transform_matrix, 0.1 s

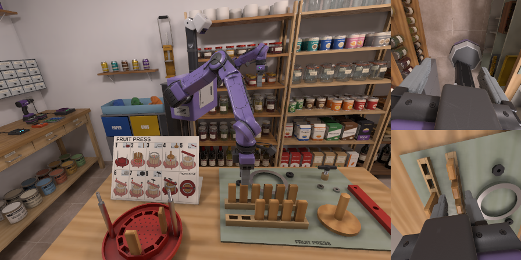R 494 -431 159, 0 0 -100, -40 92 0, 36. L 375 320 382, 0 0 -100, 22 -97 0, 94. Base. Camera 642 -1009 625, -48 78 -40, 87 49 -7
right matrix: -0.917 -0.399 -0.002 0.494 -0.399 0.917 -0.002 -0.431 0.003 -0.001 -1.000 0.159; gripper: 0.036
left matrix: 0.974 0.225 -0.001 0.375 0.225 -0.974 -0.001 0.320 -0.001 0.001 -1.000 0.382; gripper: 0.094
base: 0.000 0.000 0.000

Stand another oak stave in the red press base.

right matrix: -0.917 -0.399 -0.002 0.495 -0.399 0.917 -0.002 -0.431 0.003 -0.001 -1.000 0.154
